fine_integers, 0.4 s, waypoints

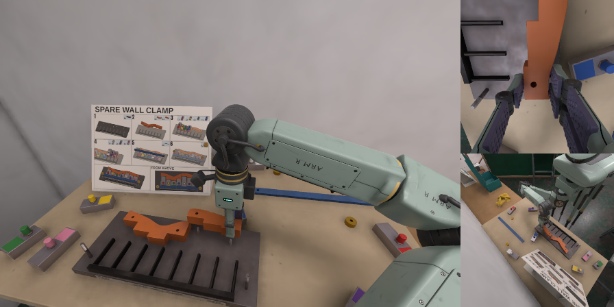R 524 118 94, 1 0 -100, 99 13 1, 32. Base. Camera 241 28 481, 80 27 -54, 32 -95 0
52405,11786,9445,20655,23571,6,3231,0,0,0

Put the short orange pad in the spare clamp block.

52237,11970,8565,20488,23784,32,0,-4,1,0
